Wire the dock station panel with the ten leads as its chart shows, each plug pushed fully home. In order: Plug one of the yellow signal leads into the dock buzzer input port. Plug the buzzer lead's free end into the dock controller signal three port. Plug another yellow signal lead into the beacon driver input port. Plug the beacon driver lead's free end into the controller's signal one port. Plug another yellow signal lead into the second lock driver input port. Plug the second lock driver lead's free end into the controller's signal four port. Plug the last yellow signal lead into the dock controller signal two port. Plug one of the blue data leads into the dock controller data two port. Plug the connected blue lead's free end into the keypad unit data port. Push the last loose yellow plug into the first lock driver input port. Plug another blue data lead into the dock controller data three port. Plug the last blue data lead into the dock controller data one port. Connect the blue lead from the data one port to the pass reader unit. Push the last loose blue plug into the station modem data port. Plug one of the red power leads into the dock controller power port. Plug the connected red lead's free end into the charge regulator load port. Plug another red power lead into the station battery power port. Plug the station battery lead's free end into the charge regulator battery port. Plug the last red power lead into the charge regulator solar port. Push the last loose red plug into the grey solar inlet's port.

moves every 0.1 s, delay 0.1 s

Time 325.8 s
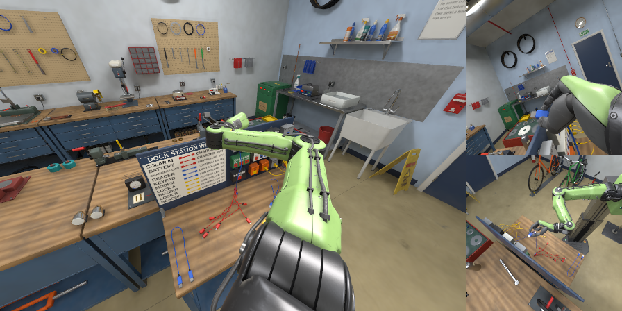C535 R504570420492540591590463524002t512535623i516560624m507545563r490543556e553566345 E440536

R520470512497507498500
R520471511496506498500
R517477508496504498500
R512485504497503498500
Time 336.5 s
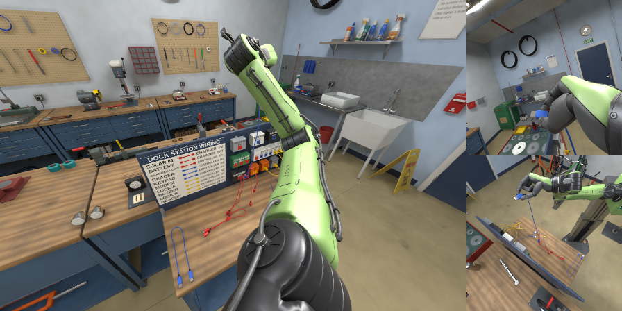C535 R522519417494548588589462527003t512535623i516560624m507545563r490543556e549560347 E440536

R489533500498505499500
R510464500501494501500
R514456498
R498514496499502500500
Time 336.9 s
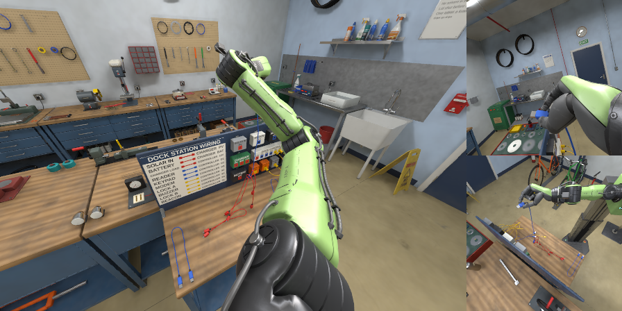C536 R521523417496549587589462525003t512535623i516559624m507545563r490543556e550560346 E440536

R485549499498507499500
R496506503500501499500
R513451502502493501500
R508475498500497501500
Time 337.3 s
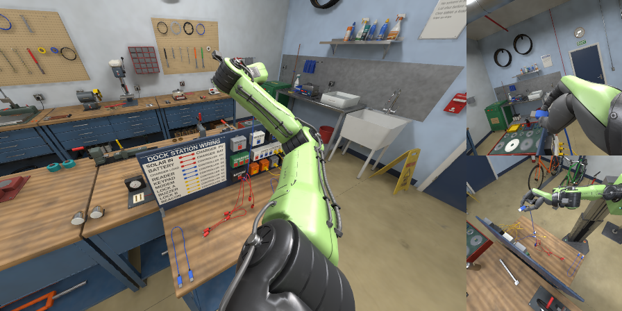C536 R520527417498550587589462524003t512535623i516559624m507545563r490543556e551561346 E440536

R490538495498506499500
R488537498
R505479503501496500500
R518443502503490502500
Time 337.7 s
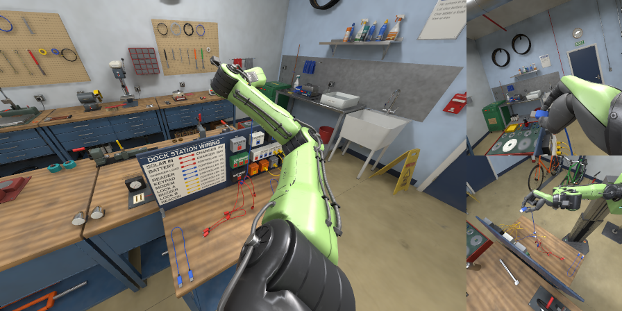C535 R518531417500550586590461522003t512535623i516559624m507545563r490543556e550561347 E440536

R516459497
R506485496501498500500
hold
R497501501
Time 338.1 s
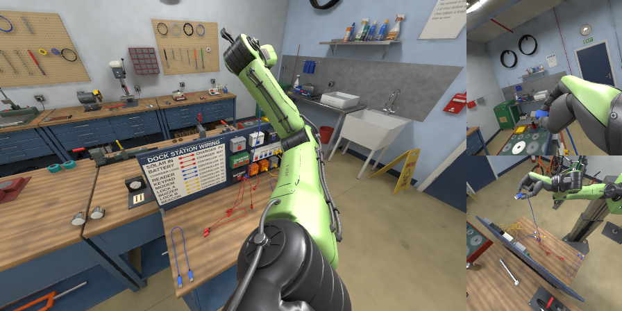C535 R522517417493548587588462528003t512535623i516560624m507545563r490543556e548560348 E440536

Rt504523490
hold
hold
hold
